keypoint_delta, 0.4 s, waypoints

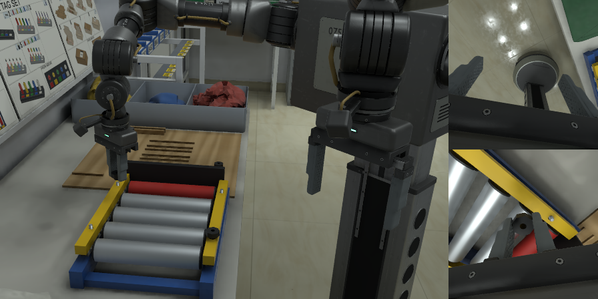R -242 547 1114, 0 100 0, -73 0 68, 27. L 178 320 590, 0 100 0, -68 0 73, 110. Base. Camera 691, 1 39 92, 100 -3 0

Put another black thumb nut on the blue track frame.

R474496372484501525514501473 L500500500 B500500500
